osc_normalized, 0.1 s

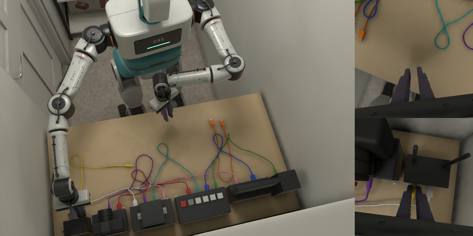R 641 -525 869, 27 -4 -96, -16 -99 0, 11. L 366 -32 896, 22 7 -97, 36 -93 1, 18. Base. Camera 868 -264 2255, -33 18 -93, 37 93 5

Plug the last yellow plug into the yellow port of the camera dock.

[-0.023, 0.002, 0.000, 0.000, 0.000, 0.000, 1.00, 0.000, 0.000, 0.000, 0.000, 0.000, 0.000, 0.72, 0.000, 0.000, 0.000]
